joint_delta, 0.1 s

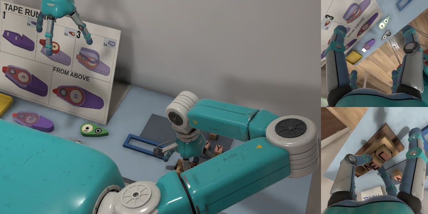R joints 86 70 -92 126 -95 80 -104, 371 -288 856, -1 -18 -98, 100 -3 0, 22, tips 0 -18 123, 82 0 119, 0 18 123, -82 0 119. L joints 121 46 -84 83 -57 97 -27, 450 105 1140, 0 0 -100, 0 -100 0, 126, tips 0 73 123, 73 0 123, 0 -73 123, -73 0 123. Torso joints 388. Camera -290 -435 1809, 64 24 -73, 35 -94 0

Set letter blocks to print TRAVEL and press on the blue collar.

R492496496498489494503485t500503498i501500499m500493497r499500499
